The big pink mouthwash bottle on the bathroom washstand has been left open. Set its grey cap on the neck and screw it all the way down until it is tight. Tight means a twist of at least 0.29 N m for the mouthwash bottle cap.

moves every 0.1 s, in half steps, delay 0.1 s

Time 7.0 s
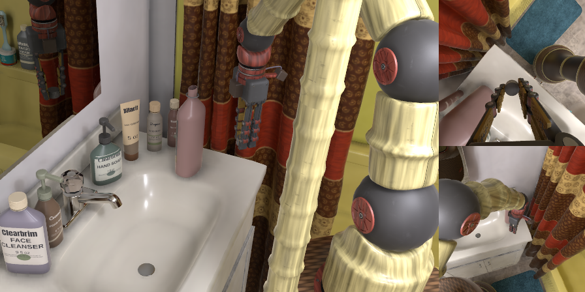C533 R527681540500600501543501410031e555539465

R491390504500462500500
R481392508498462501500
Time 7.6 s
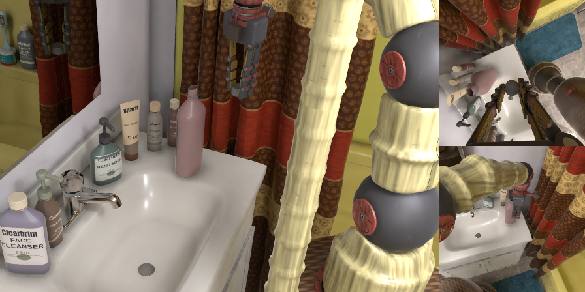C533 R521647543500600500576500435031e556531456

R411484546500464500500
R417504545501466502500
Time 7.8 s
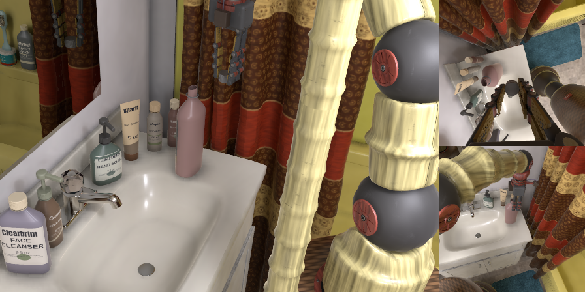C533 R510640549501600500586499450031e551533460

R429514538501472502500
R455522523502480503500
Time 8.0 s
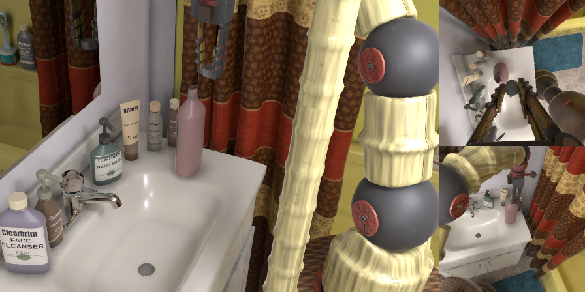C533 R502641553501600500591499459031e546537465

R478528510502488503500
R494520502501494502500
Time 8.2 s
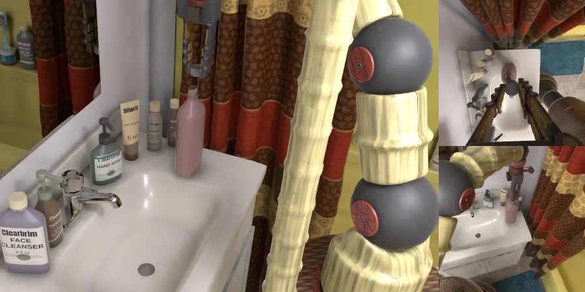C533 R495643557501600500595499468031e542540469

R500512500
hold
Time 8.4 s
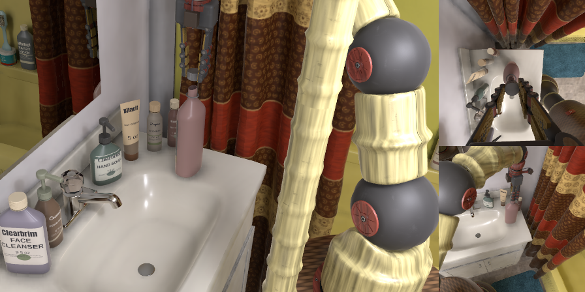C533 R493646558500600500596500471031e542541470

hold
hold
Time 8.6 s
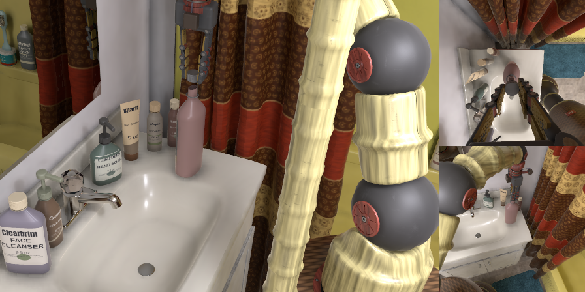C533 R493647558500600500596500472031e541542471

hold
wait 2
R505498497
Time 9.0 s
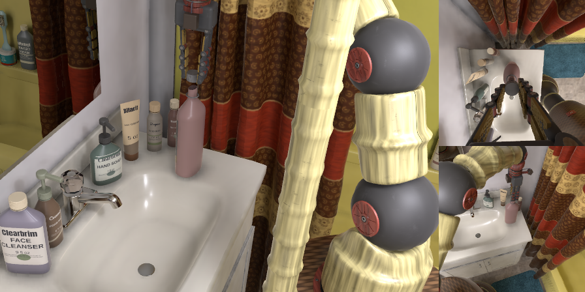C533 R493647558500600500596500472031e541542470

hold
R505496497
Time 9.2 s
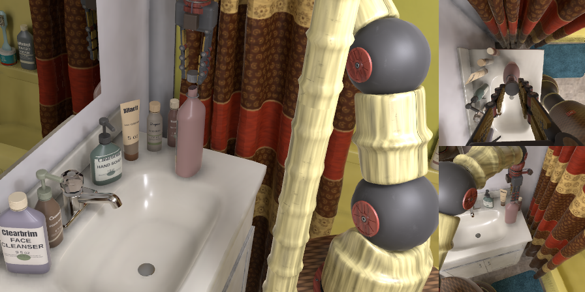C533 R493648558500600500596500471031e541542470

hold
hold
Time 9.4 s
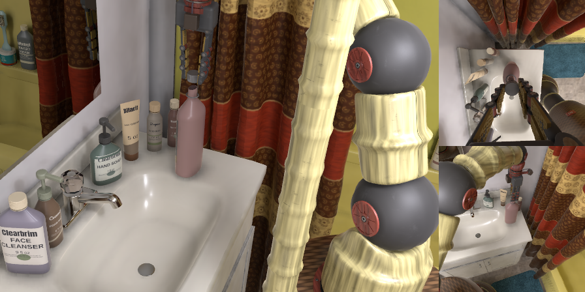C533 R493647558500600500596500471031e541542470

hold
R502498499
R501502502
R501506502
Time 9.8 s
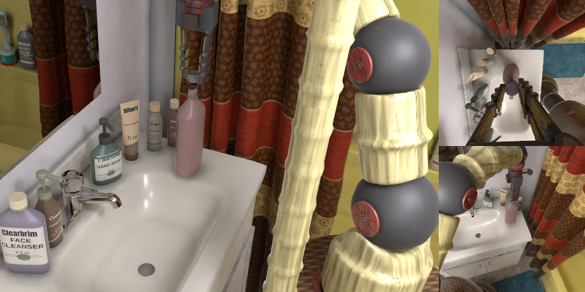C533 R493647558500600500596500471031e541542470

R502506503
R501506502
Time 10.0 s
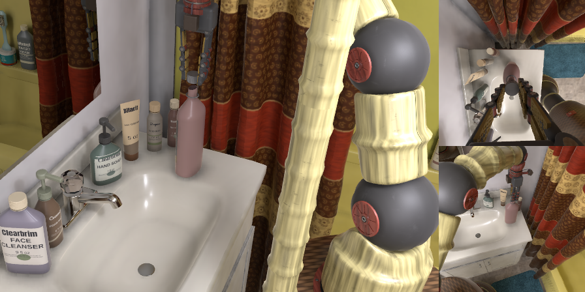C533 R493649558500600500596500471031e541542471

R503506501
R503508498
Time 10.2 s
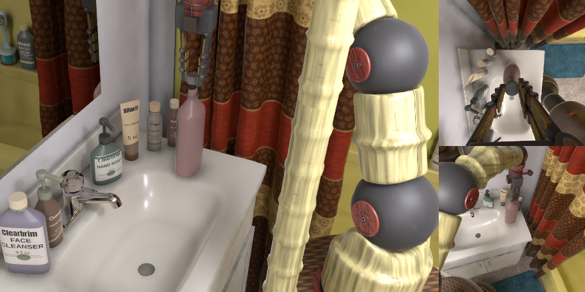C533 R493650559500600500596500471031e541543472

R503508498
R503508498
